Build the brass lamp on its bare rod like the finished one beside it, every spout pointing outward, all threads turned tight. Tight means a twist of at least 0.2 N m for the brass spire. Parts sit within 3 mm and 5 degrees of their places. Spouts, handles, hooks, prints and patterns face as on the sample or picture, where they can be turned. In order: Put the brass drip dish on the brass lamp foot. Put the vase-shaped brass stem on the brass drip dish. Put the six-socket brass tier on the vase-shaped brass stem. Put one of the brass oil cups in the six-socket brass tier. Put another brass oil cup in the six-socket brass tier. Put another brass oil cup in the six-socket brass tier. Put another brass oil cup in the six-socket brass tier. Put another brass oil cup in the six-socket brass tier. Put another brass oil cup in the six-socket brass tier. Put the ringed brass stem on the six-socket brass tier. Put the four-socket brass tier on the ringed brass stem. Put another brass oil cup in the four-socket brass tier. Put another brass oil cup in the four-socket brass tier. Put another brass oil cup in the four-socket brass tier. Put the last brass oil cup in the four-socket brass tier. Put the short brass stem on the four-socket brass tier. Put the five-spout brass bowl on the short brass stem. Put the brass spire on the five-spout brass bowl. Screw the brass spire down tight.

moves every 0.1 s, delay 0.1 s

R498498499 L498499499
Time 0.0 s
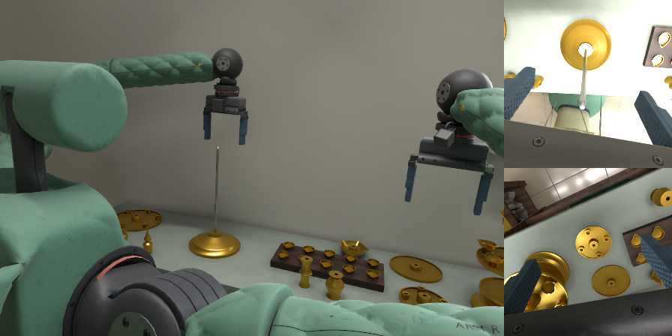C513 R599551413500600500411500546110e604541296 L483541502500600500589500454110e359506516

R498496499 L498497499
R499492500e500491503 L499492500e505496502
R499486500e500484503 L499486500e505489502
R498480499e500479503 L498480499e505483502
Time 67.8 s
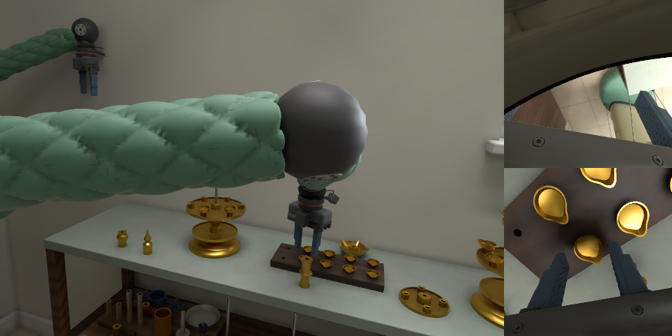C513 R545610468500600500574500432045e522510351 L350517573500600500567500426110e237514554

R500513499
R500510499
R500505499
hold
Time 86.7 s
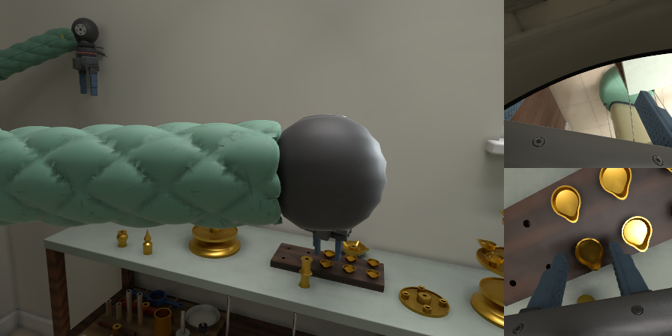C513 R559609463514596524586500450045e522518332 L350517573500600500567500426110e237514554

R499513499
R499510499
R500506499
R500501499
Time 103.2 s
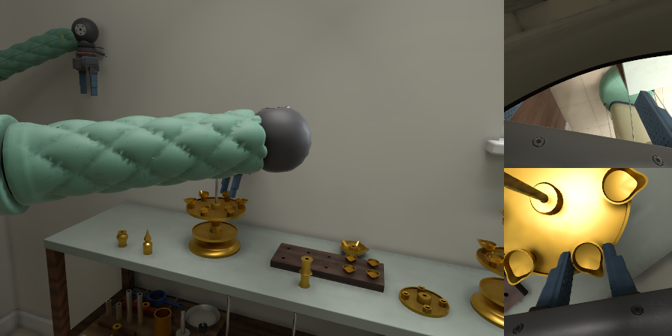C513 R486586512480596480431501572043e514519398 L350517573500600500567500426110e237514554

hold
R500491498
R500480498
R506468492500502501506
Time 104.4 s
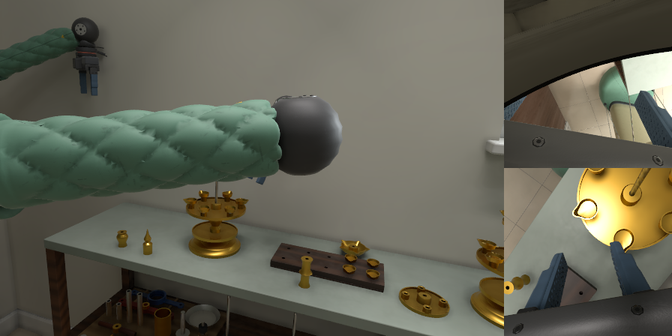C513 R511565482458588478454500589048e521514365 L350517573500600500567500426110e237514554

R538509456496515509500e506518468
R537519456496514510500e504520468
R535526459497514510500e503522473
R533532462498514510500e502524475
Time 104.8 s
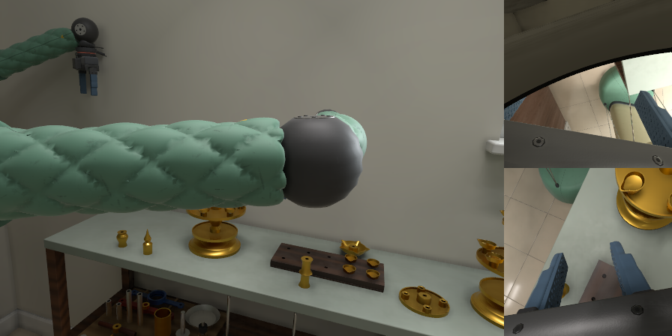C513 R526570464442580484474500597048e523522348 L350517573500600500567500426110e237514554

R531535466499513509500
R527540469499511508500
R519541477499507505500
R511537486499504502500
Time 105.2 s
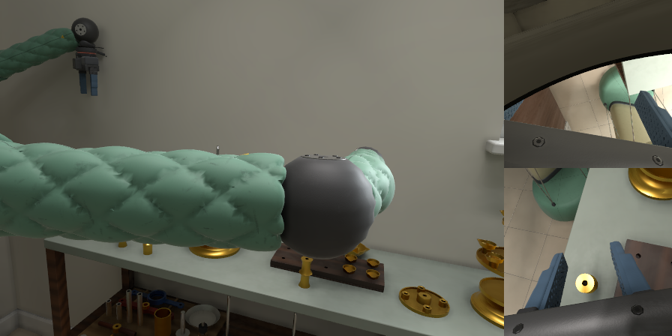C513 R539586450430571494491499600048e523532338 L350516573500600500567500426110e237514554

R504527494e500512507
R500514499e500506509
Re500502509
hold
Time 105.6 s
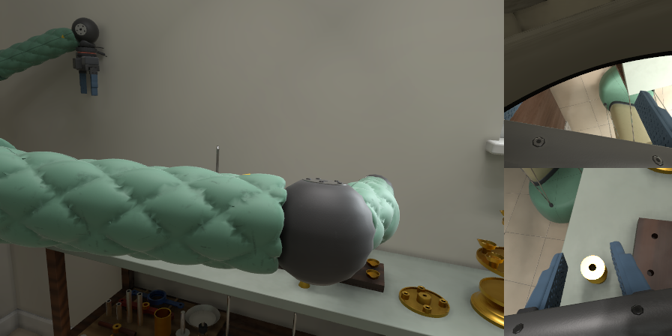C513 R540597448429571495494500600048e523534338 L350517573500600500567500426110e237514554

hold
hold
hold
R501507499
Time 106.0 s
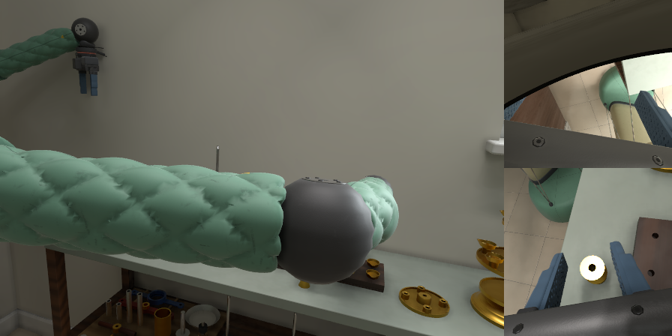C513 R540597448430571495494500600048e523534338 L350517573500600500567500426110e237514554

R501517498
R500526498
R499530499
R499527499
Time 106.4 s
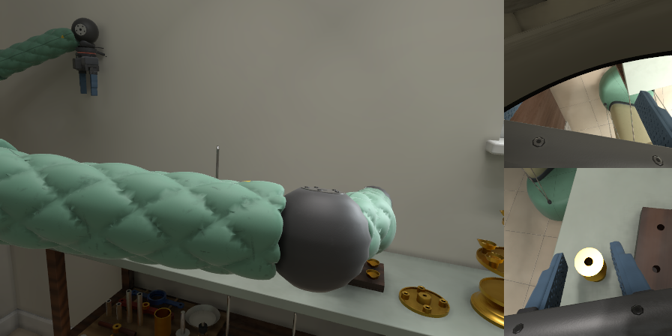C513 R540607448429571495494500600048e523539340 L350517573500600500567500426110e237514554

R500522498
R500513499
R499506499e501503512
R500501499
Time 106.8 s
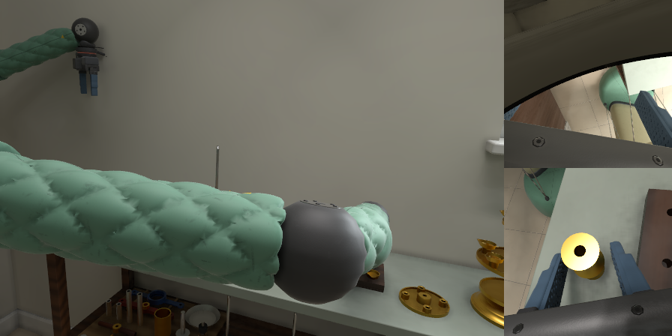C513 R540614448429571495493500600048e523541341 L350517573500600500567500426110e237514554

R500499498
R500499498
R500499498500500500460
R500499499500500500460
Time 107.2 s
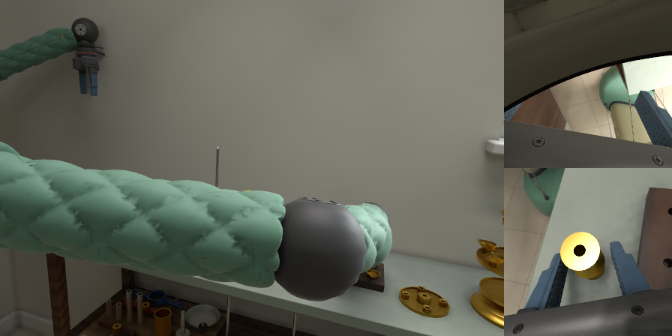C513 R540614448430571495494500600048e523541341 L350516573500600500567500426110e237514554

R500499499500500500460
R499499499500500500467
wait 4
R500495499
R500489499
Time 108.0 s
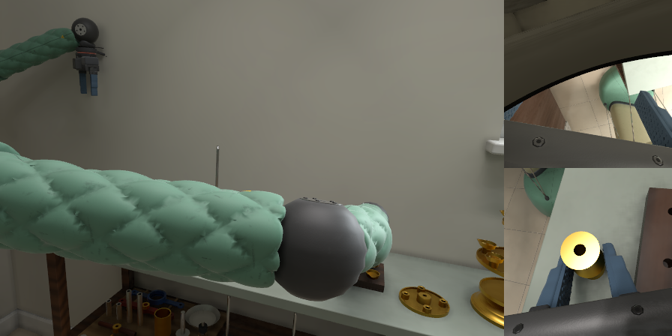C513 R540614448430571495494500600033e523541341 L350517573500600500567500426110e237514554

R498476500
R495463502
R484452510501502500500e501483503
R472448519500504501500
